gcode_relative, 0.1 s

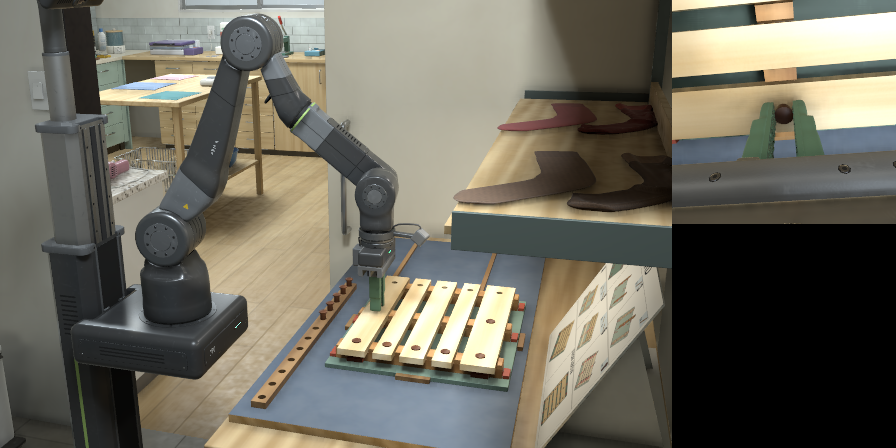R 506 -11 69, 0 0 -100, 0 -100 0, 15. Base. Camera 858 -1387 685, -29 91 -30, 96 30 -2

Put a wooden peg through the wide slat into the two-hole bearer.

G91 G1 X0.0 Y0.0 Z0.0 A0.0 B0.0 C0.0 S30.4
